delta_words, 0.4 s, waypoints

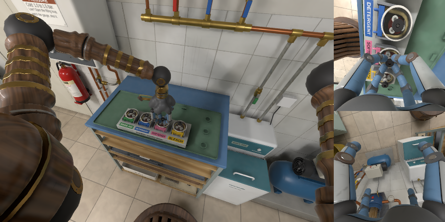R 820 450 153, 0 100 0, -25 0 97, 195, tips 0 -110 179, 109 0 179, 0 109 179, -109 0 179. L -24 618 486, 0 100 0, -60 0 80, 23, tips 0 21 179, 20 0 179, 0 -21 179, -21 0 180. Base. Camera 710, 0 75 66, 100 0 0

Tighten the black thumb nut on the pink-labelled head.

R right 0m500500500 L right 0 cw 45 close 4t500499499i496500499m500503499r501500498 B500500500
